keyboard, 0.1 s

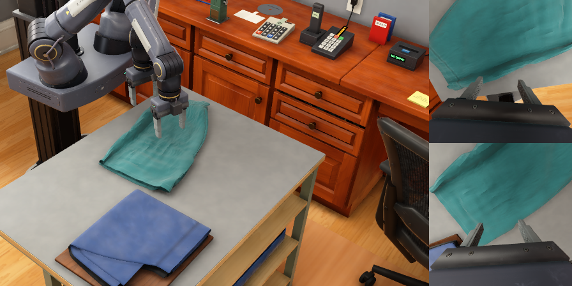R -78 1073 1417, 3 100 -3, 79 -1 61, 78. L -175 1076 1589, 1 100 0, -79 1 -61, 78. Base. Camera 1189, 3 62 78, 100 -6 0

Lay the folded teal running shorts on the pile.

R> d9 f3 w3 q3 j1 z5 L> a1 f2 s7 q3 z4
